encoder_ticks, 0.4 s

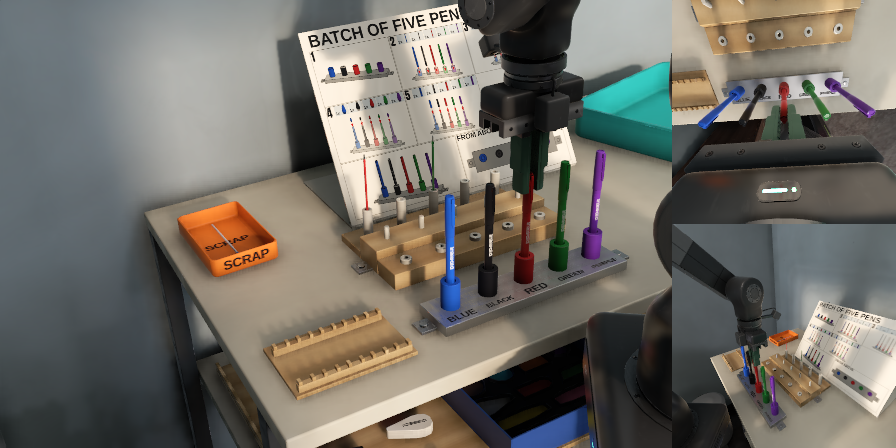R joints 37 12 120 0 48 14, 240 -220 152, 0 0 -100, -78 -62 0, 10. Torso joints 441. Camera 257 629 550, 22 -85 -47, -97 -21 -7
2473,2184,3409,2048,2599,2207,10,441

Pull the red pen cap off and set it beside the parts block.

2475,2133,3374,2048,2687,2208,0,441
